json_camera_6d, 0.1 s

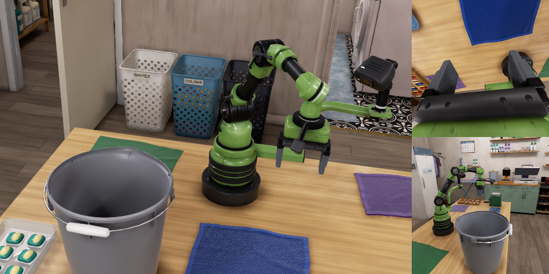R 215 58 1243, -8 87 49, -98 -15 11, 86. Camera 959, 5 -87 -49
{"arm": {"position": [0.215, 0.058, 1.243], "rotation": [-0.173, 0.471, -0.865, -0.982, -0.152, 0.113], "gripper": 0.086}}

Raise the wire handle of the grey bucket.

{"arm": {"position": [0.175, 0.073, 1.225], "rotation": [-0.132, 0.441, -0.888, -0.964, -0.265, 0.012], "gripper": 0.073}}
